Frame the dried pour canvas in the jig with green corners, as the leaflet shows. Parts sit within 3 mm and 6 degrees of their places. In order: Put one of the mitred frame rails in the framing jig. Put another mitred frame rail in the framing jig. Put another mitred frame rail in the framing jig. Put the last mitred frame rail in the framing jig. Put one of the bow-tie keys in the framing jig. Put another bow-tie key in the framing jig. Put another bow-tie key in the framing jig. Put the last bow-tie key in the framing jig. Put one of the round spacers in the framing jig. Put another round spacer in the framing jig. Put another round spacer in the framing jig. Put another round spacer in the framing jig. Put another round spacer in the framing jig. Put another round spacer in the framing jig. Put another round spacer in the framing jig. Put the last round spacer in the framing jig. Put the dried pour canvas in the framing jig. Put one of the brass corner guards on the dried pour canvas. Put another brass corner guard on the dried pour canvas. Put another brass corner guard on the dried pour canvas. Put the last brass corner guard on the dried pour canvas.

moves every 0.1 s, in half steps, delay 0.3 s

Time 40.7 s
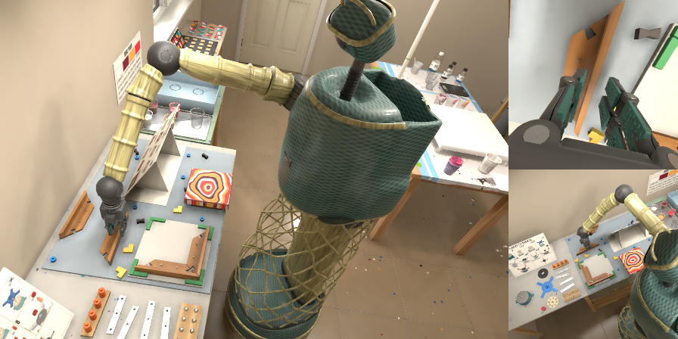C542 R409792466501600500600499497031e444645540

R503506495
R504516490502500501500
R503524492
R502526497
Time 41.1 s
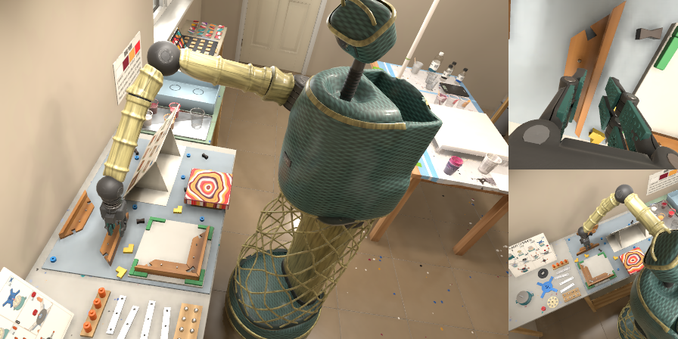C542 R409792466500600500600500496031e444645540

R500526500
R500526500
R501520498
hold
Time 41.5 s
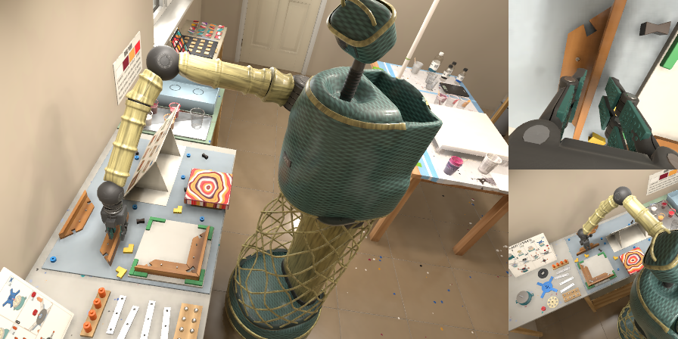C542 R410796464500600500600500496031e443648538

R500500500
R502498501500500500469
hold
R500500500
